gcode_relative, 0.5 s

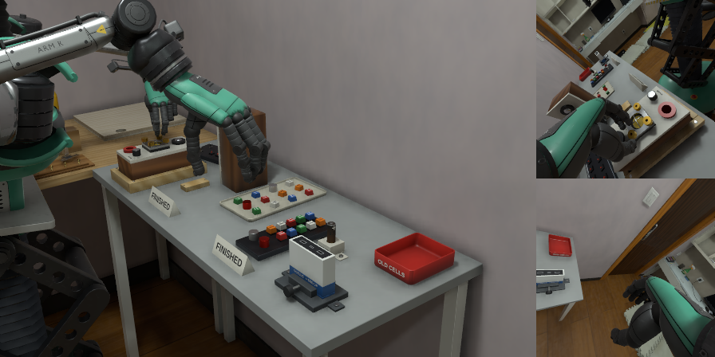R 262 -479 343, 1 -1 -100, 77 -63 1, 60, tips 15 9 124, 21 84 125, 4 84 125, -12 85 122, -27 87 109. L 438 389 129, -1 0 -100, 2 100 0, 24, tips 15 -27 125, 24 -66 126, 6 -67 125, -10 -40 66, -22 -40 59. Base. Camera -43 -1186 645, 43 82 -39, 88 -47 -3

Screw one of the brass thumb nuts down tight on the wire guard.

T1 G91 G1 X0.0 Y0.0 Z0.0 A0.0 B0.0 C0.0 S60.5
T2 G91 G1 X-1.7 Y-0.9 Z-0.9 A0.4 B0.2 C53.3 S24.2
